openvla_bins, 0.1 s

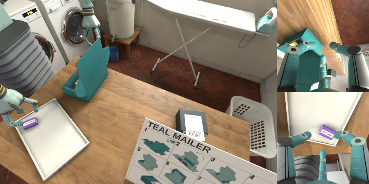R -484 94 592, -4 58 81, -87 38 -32, 64, tips 0 -41 146, 35 20 147, -35 20 147. L -254 -288 826, 6 83 55, 32 -54 78, 39, tips 0 27 147, 23 -14 146, -24 -13 146. Base. Camera 1466, 5 -58 -81

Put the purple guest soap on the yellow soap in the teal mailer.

128 129 128 128 128 128 116 128 128 128 128 128 128 128 128 128 128 128 128 128 128 128 69 128 128 128 128 128 128 128 128 128 128 128 128
